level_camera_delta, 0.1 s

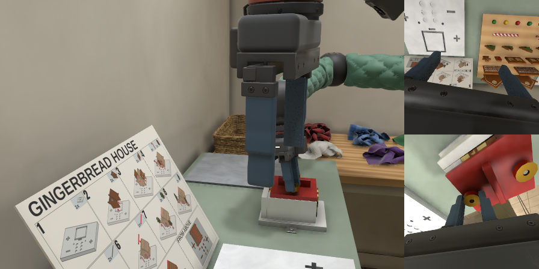R 213 349 848, 17 98 -11, 55 0 84, 27. L 71 106 340, 0 100 0, -43 0 -90, 110. Base. Camera 453, 0 25 97, 100 2 0

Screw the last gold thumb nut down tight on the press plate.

R500500500500500500515 L500500500 B500500500
